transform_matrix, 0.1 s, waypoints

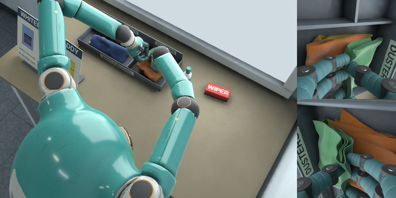R 559 277 78, 32 40 -86, -84 -29 -45, 0, tips 0 -8 145, 12 7 145, -12 5 148. L 535 345 80, 48 -6 -88, 85 27 45, 0, tips 0 8 145, 12 -4 146, -12 -4 146. Base. Camera -79 -410 1264, 34 40 -85, 79 -62 3
right matrix: 0.430 -0.844 0.321 0.559 -0.869 -0.290 0.400 0.277 -0.245 -0.451 -0.858 0.078; gripper: 0.000; thumb: 0.000 -0.008 0.145; index: 0.012 0.007 0.145; middle: -0.012 0.005 0.148
left matrix: -0.213 0.853 0.477 0.535 0.960 0.272 -0.058 0.345 -0.179 0.446 -0.877 0.080; gripper: 0.000; thumb: 0.000 0.008 0.145; index: 0.012 -0.004 0.146; middle: -0.012 -0.004 0.146
base: 0.000 0.000 0.000

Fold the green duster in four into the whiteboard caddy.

right matrix: 0.420 -0.863 0.282 0.555 -0.872 -0.297 0.391 0.275 -0.253 -0.410 -0.876 0.060; gripper: 0.001; thumb: 0.000 0.003 0.140; index: 0.012 0.002 0.143; middle: -0.012 -0.007 0.142
left matrix: -0.224 0.870 0.439 0.531 0.958 0.279 -0.066 0.343 -0.180 0.406 -0.896 0.064; thumb: 0.000 -0.017 0.130; index: 0.012 0.015 0.136; middle: -0.012 0.015 0.136
